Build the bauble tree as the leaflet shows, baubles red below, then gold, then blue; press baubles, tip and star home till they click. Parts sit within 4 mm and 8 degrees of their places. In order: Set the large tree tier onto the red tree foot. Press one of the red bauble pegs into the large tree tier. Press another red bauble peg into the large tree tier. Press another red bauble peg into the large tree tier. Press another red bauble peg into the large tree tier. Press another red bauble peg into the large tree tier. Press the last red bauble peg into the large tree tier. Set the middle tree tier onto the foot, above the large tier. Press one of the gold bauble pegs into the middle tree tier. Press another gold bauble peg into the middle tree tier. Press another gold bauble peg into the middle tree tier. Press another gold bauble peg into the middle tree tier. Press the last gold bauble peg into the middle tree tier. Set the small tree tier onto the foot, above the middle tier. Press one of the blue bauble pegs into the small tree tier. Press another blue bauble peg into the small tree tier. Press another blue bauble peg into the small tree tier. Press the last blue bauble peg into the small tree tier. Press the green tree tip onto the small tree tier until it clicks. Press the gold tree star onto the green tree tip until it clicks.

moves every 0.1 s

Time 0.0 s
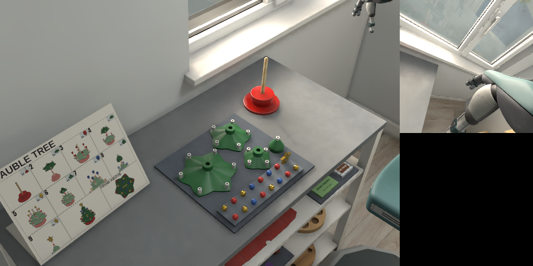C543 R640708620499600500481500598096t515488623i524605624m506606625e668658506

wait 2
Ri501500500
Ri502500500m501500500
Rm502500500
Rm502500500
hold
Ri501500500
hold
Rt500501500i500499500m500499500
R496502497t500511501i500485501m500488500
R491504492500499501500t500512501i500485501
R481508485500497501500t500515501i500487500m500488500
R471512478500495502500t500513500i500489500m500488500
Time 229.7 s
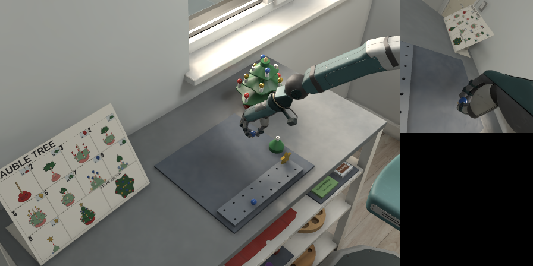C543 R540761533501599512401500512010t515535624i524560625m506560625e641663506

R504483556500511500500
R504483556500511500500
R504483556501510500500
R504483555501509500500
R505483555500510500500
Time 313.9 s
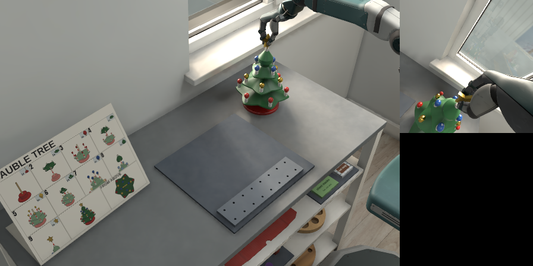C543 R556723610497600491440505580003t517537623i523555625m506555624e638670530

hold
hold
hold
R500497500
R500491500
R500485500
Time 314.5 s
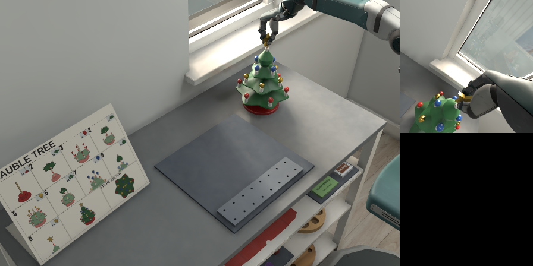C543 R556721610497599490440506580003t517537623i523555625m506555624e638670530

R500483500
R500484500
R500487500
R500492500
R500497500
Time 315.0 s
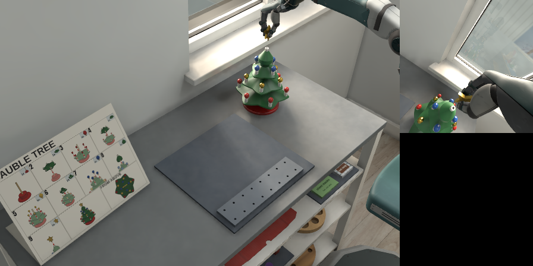C543 R556714610497600491440506580003t517537623i523555625m506555624e638671530

hold
hold
hold
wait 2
R500505500
R500509500
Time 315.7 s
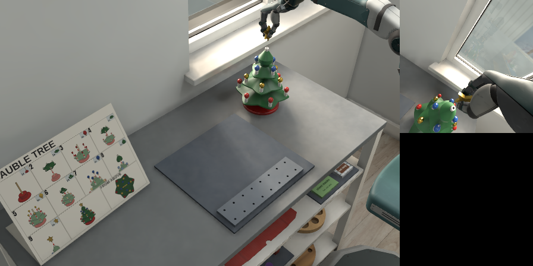C543 R556715610497599491440506580003t517537623i523555625m506555624e638671530

R500512500
R500513500
R500512500
R500512499
R500511500
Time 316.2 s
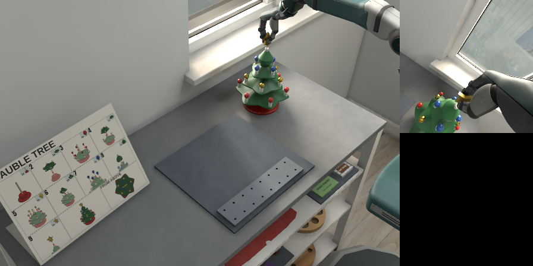C543 R555721610497599490440506580003t517537623i523555625m506555624e638670530

R500509500
R500505500
hold
hold
hold
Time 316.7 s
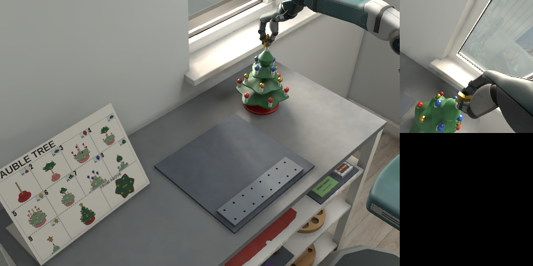C543 R555723610497600491440505580003t517537623i523555625m506555624e638670530

R500504500
R500507500
R500509500
R500511501
R500513501
R500515501
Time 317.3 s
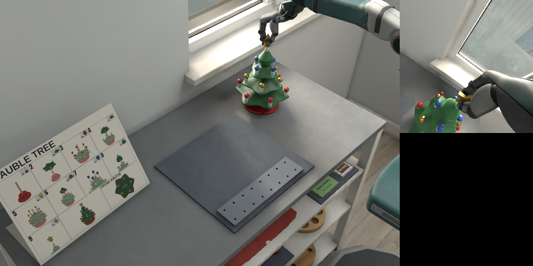C543 R556724610496600491440505580003t517537623i523555625m506555624e638670530

R499513501
Rt500516494i498492497m500492496
hold
hold
R500503500
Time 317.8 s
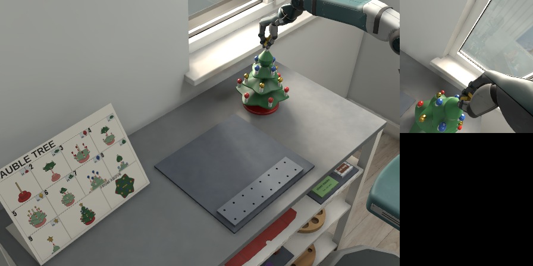C543 R555726610497600491440506580000t519540622i522552624m507555624e638670530

R500505500t498514495i500495498m499491496
hold
hold
R499504500
R499503500
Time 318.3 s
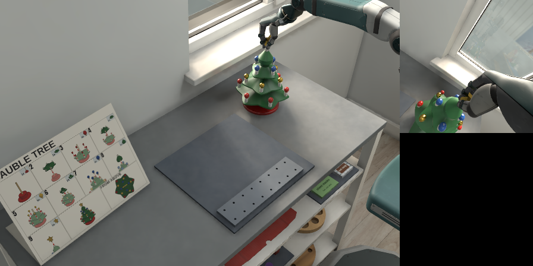C543 R556727610497600491440505580000t519540623i523552624m507555624e638670530

hold
hold
Ri499497498
hold
hold
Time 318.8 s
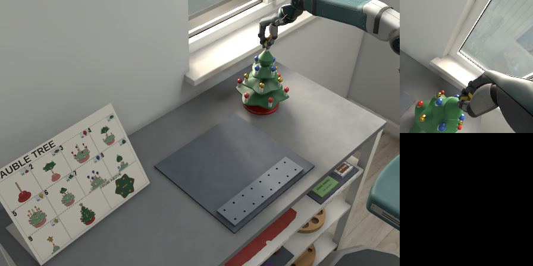C543 R556727610497600491440505580000t519540623i523552624m507555624e638670530

hold
hold
R499503499
hold
Rt497514494i499497499m499490495
R499503499500500500500
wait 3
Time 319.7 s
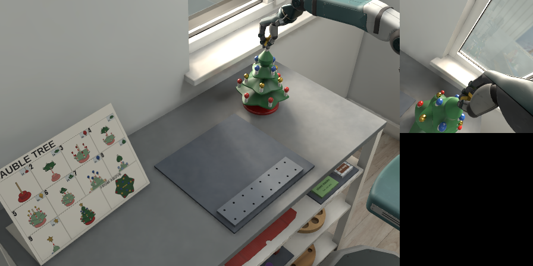C543 R556727610496600491440505580000t519540622i523552624m507556624e638670530

R499505499
R499506499
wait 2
R498504499
R498503499
hold
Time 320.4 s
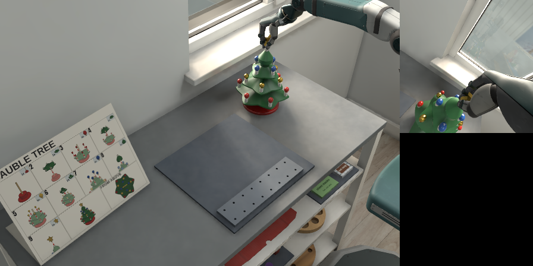C543 R555727610496600491440505580000t519540622i523552624m507555624e638670530

R499503499
Rt496514495i500497500m498489495
hold
hold
R499503500
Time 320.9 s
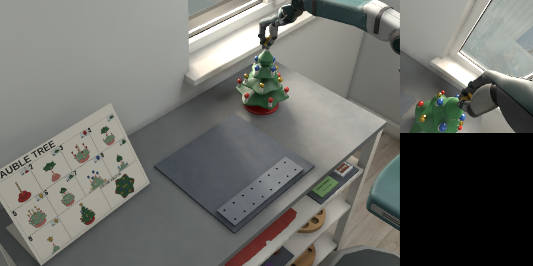C543 R555727610496600491440505580000t518540623i524553625m505555624e638670530

hold
hold
R500498500
R500493500
R500488500
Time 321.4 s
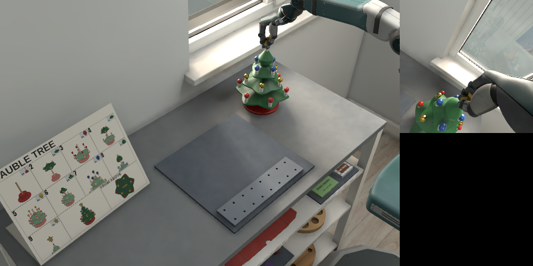C543 R555725610497600491440505580000t518540623i524553625m505555624e638670530

R500485500
R500484501
R500486501
R500487500
R501489500
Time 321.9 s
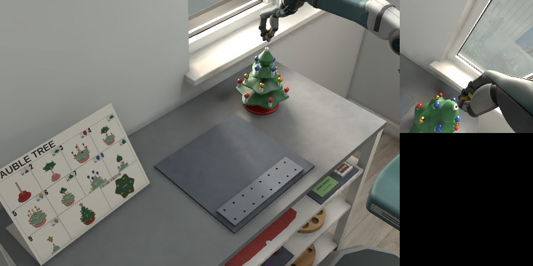C543 R555719610497600491440505580000t518540623i524553625m505555624e638670530

R500493500
hold
hold
Rt496513494i499496498
hold
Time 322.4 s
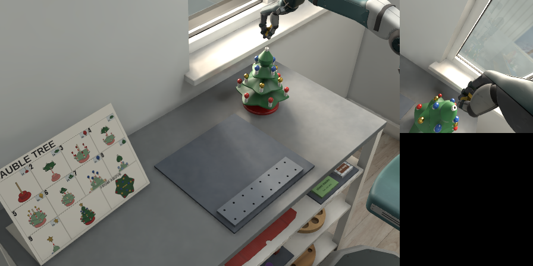C543 R555716610497600491440505580000t518540623i524553625m505555624e638670530

hold
hold
R500492499
R500486494500501501500
R498495479500501504500
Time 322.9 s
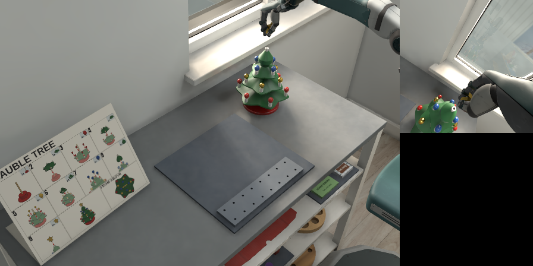C543 R555713609495599491441505581000t517540622i524552624m505555624e639670530

R497510463499502506500
R496520453499502508500
R496526450499502508500
R496529449498501509500
R495529449498501509500
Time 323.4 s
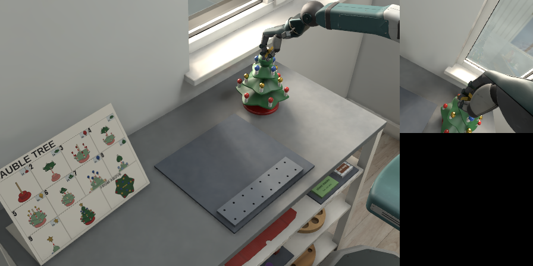C543 R553725584480597489443498582000t517540622i524552624m505555624e649662515

R494528449497500509500
R494528449497500508500
R495529449496499508500
R495529448496499509500
R494529448496498509500
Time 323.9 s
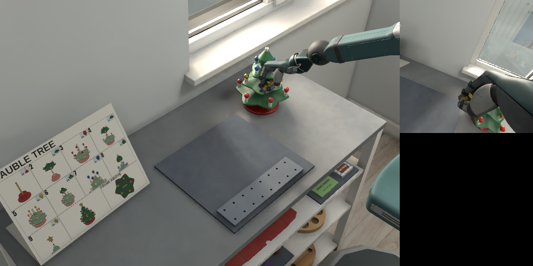C543 R550738561467593485443493582000t517540622i524552624m505555624e656659505

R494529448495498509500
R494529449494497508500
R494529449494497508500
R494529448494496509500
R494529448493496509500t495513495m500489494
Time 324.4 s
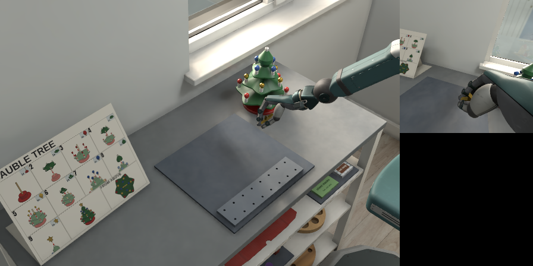C543 R546755532453584473440491579000t517540622i524552624m505555624e655659503

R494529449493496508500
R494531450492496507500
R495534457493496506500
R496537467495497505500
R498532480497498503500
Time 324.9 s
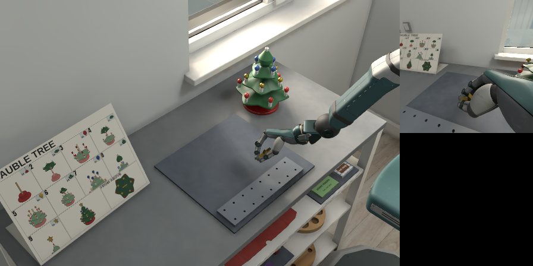C543 R544771512446575462436493576000t517540623i523552624m505555624e642662503

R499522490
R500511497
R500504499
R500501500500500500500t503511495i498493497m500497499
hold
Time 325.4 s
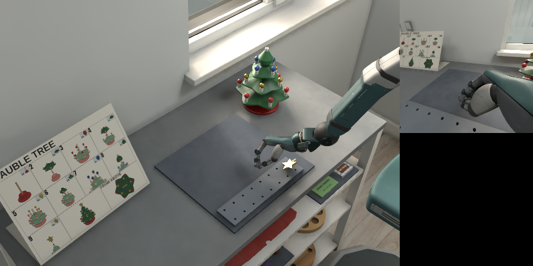C543 R543776510446574461435493576000t515545621i523551624m505550622e636665503

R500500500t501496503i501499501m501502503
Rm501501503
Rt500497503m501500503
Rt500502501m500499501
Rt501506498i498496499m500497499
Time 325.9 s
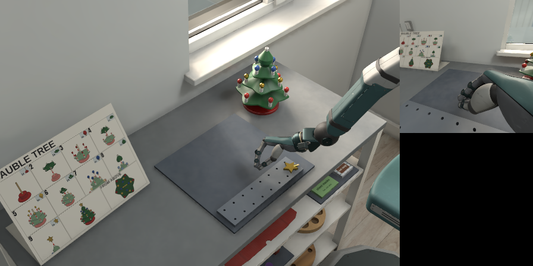C543 R543776510446574461435493576000t515541624i524551625m507552626e636665503

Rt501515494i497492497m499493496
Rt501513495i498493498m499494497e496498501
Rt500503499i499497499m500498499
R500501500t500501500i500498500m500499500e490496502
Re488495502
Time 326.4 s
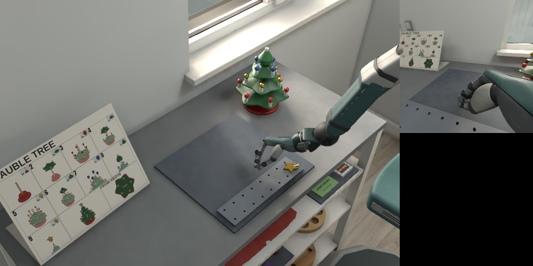C543 R543776510446574461435493576000t515542624i524550626m506551625e634664503

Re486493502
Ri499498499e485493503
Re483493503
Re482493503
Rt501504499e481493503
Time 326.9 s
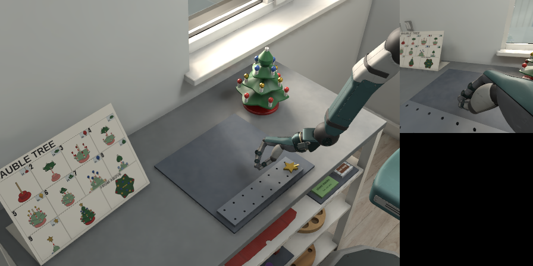C543 R543776510446574461435493576000t515542624i524550625m506550625e626660505

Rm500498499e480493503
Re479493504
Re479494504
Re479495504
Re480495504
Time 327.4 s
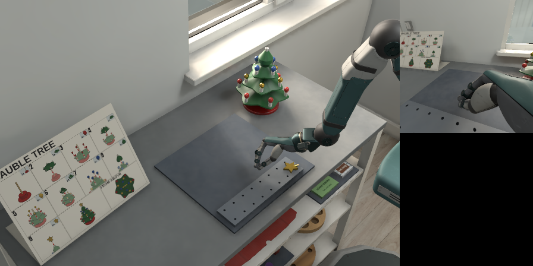C543 R543776510446574461435493576000t515542624i524550626m506550625e615656507

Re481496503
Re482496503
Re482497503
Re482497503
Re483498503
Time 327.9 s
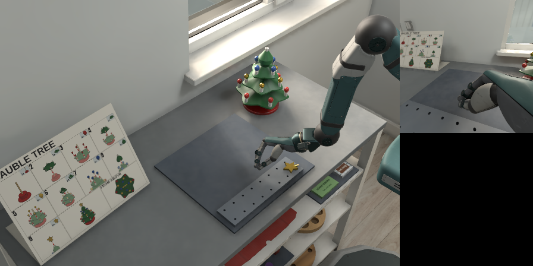C543 R543776510446574461435493576000t515542624i524550626m506550625e606654508

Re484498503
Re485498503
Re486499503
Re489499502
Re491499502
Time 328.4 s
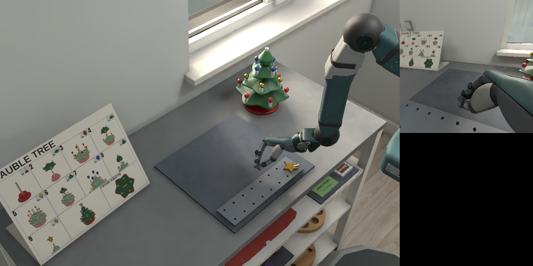C543 R543776510446574461435493576000t515542624i524550626m506550625e598653510

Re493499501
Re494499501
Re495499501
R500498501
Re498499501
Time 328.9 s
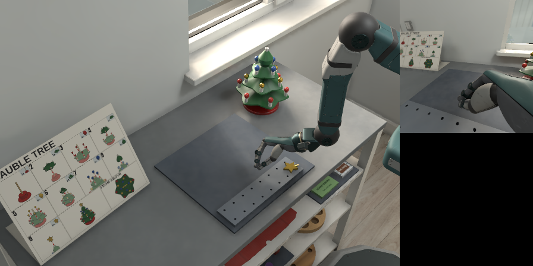C543 R543776510446574461435493576000t515542624i524550626m506550625e596653510

hold
hold
R500500500
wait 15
Rt500501500i500502501
Rt499488502i502515503m499492490
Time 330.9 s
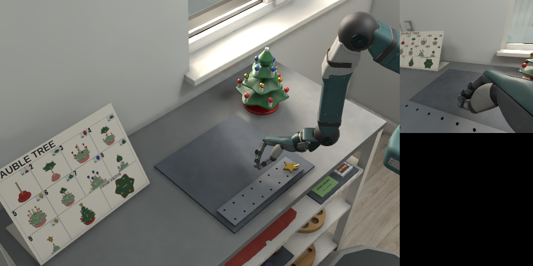C543 R543776510446574461435493576000t515542624i524551626m506550625e595653510

Rt499470503i498536503m498487473
Rt497454500i494542500m499491459
Rt501458497i492539496m501500464
Rt501472495m501504479
Ri496513496m501503493
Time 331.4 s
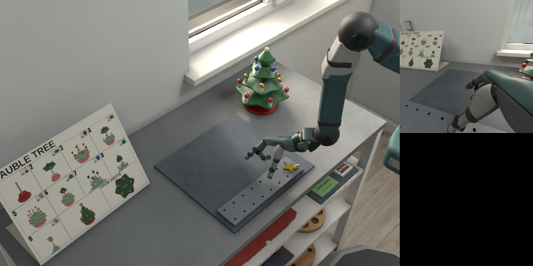C543 R543776510446574461435493576063t515493624i518600626m506541579e595653510

Rm501502496
Rm501502497
hold
hold
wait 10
R508501503499501500500t500514502i499493502
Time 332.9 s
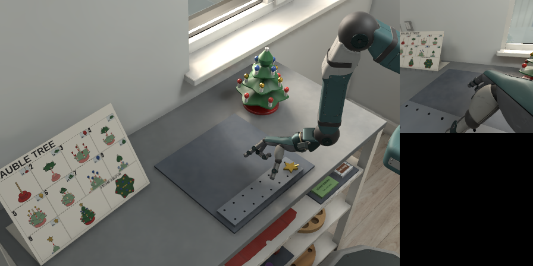C543 R543776510446574461436493576071t515488623i516605624m507544575e595653510

R518502506498503501500t500518502i499489502
R531503511497506501500t500516501i499489501
R542504515496508501500t500512500i500489500
R550505518496510502500t500513500i500491500
R552505519495512502500t500507500i500490500
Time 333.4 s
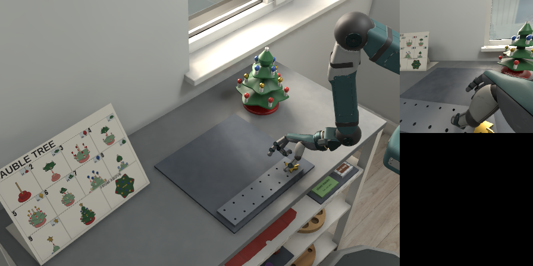C543 R563777517439571464447496584038t515512625i515587626m507544575e595656517

R550505518495512502500t500506500i500490500
R546505516496511502500t500503500i500490500
R535504512497509502500i500496500
R523503509498506501500t500502500i500496500
R511502505499503501500t500499500
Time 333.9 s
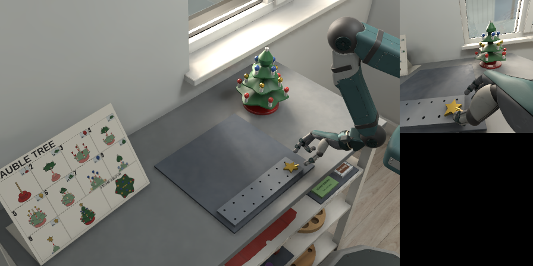C543 R581779524432567471461500592029t515516624i515577626m507544575e594666528

Rt501505499i501491499m500500499
R500500500500500500500t500502500i500499500
Ri500501500
hold
Rm500500501
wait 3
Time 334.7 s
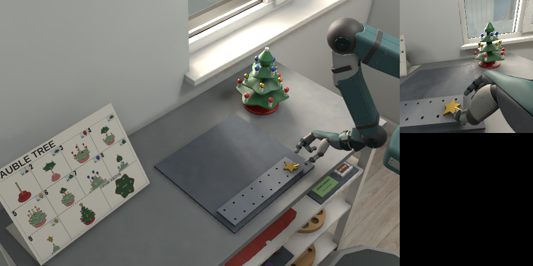C543 R581779524432567471461500592026t515518624i515575626m507544575e594667528

R497503499500499500500
R493507497500498500500
R491509496500498500500
R490509495500498500500
R490510495500497500500
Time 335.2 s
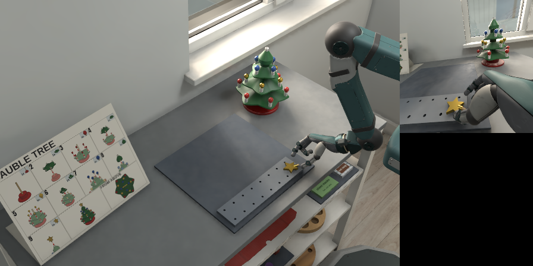C543 R578782522432567469458500591026t515518624i515575626m507544575e593669526

R490510496
R491508496500498500500
R493507496500498500500
R496505498
hold
